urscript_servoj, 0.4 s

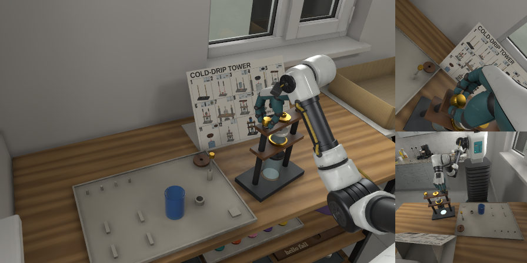R joints 41 22 98 22 -100 2, 569 -350 272, 0 0 -100, 100 2 0, 21, tips 20 28 124, 25 65 125, 6 63 125, -10 43 56, -22 42 51. Torso joints 372. Base. Camera 11 274 825, 66 -45 -60, -54 -84 4
servoj([0.7089, 0.3820, 1.7173, 0.3914, -1.7487, 0.0385])
rq_move(199)
set_thumb([0.020, 0.028, 0.124])
set_index([0.025, 0.065, 0.125])
set_middle([0.006, 0.063, 0.125])
set_ring([-0.010, 0.043, 0.056])
set_little([-0.022, 0.042, 0.051])
set_torso([0.372])
set_base([0.000, 0.000, 0.0000])

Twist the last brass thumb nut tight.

servoj([0.7500, 0.3813, 1.7194, 0.3935, -1.7915, 0.0418])
rq_move(148)
set_thumb([0.017, 0.019, 0.124])
set_index([0.024, 0.075, 0.125])
set_middle([0.006, 0.075, 0.125])
set_ring([-0.010, 0.040, 0.061])
set_little([-0.022, 0.040, 0.054])
set_base([0.000, 0.000, 0.0003])
